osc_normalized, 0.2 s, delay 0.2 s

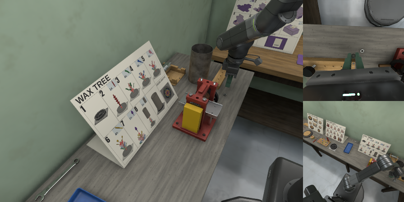R 418 -421 49, 0 1 -100, -13 99 1, 12. Camera 326 355 626, 42 -59 -69, -84 -54 -5

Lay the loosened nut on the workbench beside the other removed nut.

[-0.001, -0.002, -0.068, 0.002, -0.001, -0.015, 0.89]
